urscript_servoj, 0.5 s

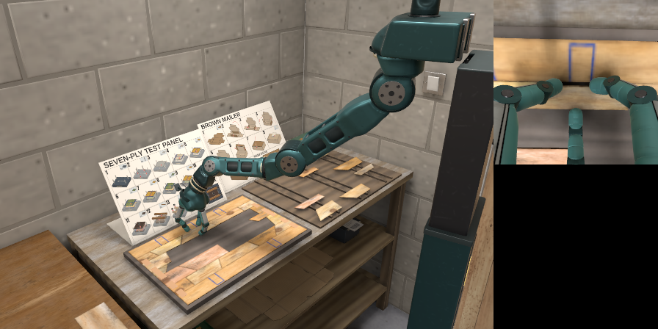R joints -13 42 42 26 -49 133, 643 163 40, 7 -2 -100, -68 -73 -3, 40, tips 0 -27 151, 24 14 152, -26 15 153. Torso joints 725. Base. Camera -193 1074 867, 50 -75 -44, -84 -55 -3
servoj([-0.2282, 0.7321, 0.7358, 0.4567, -0.8564, 2.3269])
rq_move(187)
set_thumb([0.000, -0.027, 0.151])
set_index([0.024, 0.014, 0.152])
set_middle([-0.026, 0.015, 0.153])
set_torso([0.725])
set_base([0.000, 0.000, 0.0000])

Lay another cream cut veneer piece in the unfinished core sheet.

servoj([-0.2283, 0.7341, 0.7244, 0.4603, -0.8472, 2.3205])
rq_move(168)
set_thumb([0.000, -0.035, 0.152])
set_index([0.030, 0.017, 0.153])
set_middle([-0.030, 0.017, 0.153])
set_base([0.000, 0.000, -0.0002])
